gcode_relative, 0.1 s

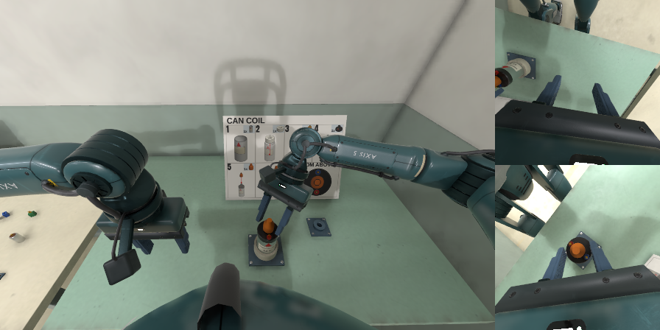R 339 -87 948, -36 36 -86, 71 71 0, 45. L 280 129 1002, 0 0 -100, 8 100 0, 60. Base. Camera 113 -9 1344, 74 -8 -67, -10 -99 0

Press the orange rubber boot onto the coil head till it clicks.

T1 G91 G1 X1.4 Y-2.5 Z10.4 A0.0 B0.0 C0.0 S50.2
